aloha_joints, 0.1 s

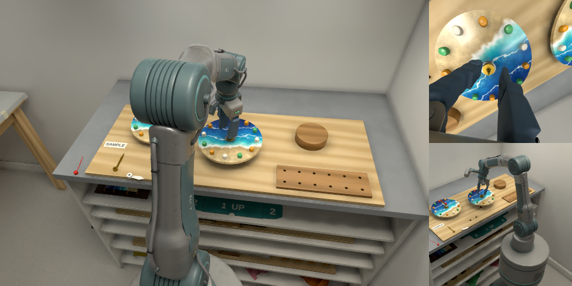R joints 4 13 106 8 54 40, 539 -10 114, 12 10 -99, 74 65 16, 36. Torso joints 49. Base. Camera -201 -171 789, 68 19 -71, 21 -98 -5
[0.074, 0.232, 1.856, 0.140, 0.940, 0.699, 0.40, 0.049, 0.000, 0.000, 0.000]

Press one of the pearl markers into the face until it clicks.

[-0.007, 0.212, 1.823, 0.074, 1.002, 1.108, 0.15, 0.049, 0.000, 0.000, 0.000]
